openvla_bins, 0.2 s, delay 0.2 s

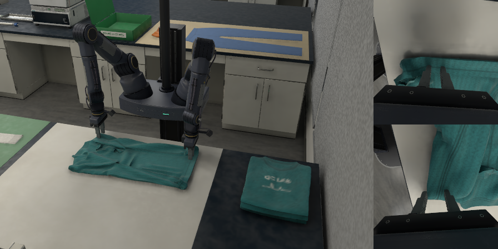R -460 47 2001, -1 85 53, -26 51 -82, 39. L 22 153 1847, -1 85 53, -26 51 -82, 20. Base. Camera 1128, 0 -85 -53

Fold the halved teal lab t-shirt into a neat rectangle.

128 129 129 128 128 128 91 128 128 128 128 128 128 47 128 128 128
